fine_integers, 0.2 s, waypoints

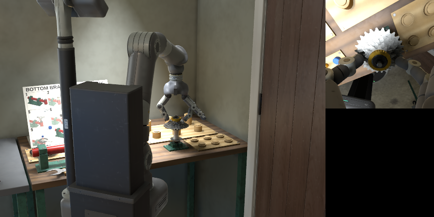R 575 26 139, 0 -1 -100, 29 -96 1, 63, tips 0 -44 170, 30 118 163, 0 42 172, -30 124 158. Base. Camera -1137 -600 683, 89 36 -26, 37 -93 -1
57478,2645,13895,31017,4619,34,6312,0,-4410,16990,3034,11828,16259,0,4232,17189,-3034,12402,15752,0,0,0

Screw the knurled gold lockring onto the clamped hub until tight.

57484,2652,13984,31016,4620,34,6397,0,-4511,16956,3034,12410,15750,0,4155,17201,-3034,12449,15709,-7,0,2
